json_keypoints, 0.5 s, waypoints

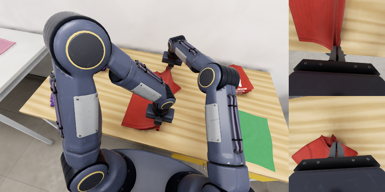R 704 15 924, 29 4 -96, -1 -100 -5, 3. L 318 19 926, 0 0 -100, -1 -100 0, 4. Base. Head 14 56. Camera 43 17 1551, 54 13 -83, 24 -97 0
{"right": {"points": [669.0, 9.5, 1038.3, 704.0, 26.1, 924.1, 703.7, 3.0, 923.0]}, "left": {"points": [318.3, 18.5, 1046.0, 318.2, 6.7, 926.0, 318.4, 31.0, 926.1]}, "base": [0.0, 0.0, 0.000], "head": [0.242, 0.977]}

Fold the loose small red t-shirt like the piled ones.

{"right": {"points": [661.5, 16.6, 1100.0, 699.3, 38.2, 987.7, 699.1, 18.3, 985.6]}, "left": {"points": [313.3, 32.0, 1108.5, 312.9, 20.5, 988.4, 313.1, 44.6, 988.5]}, "base": [-0.1, 0.1, 0.000]}
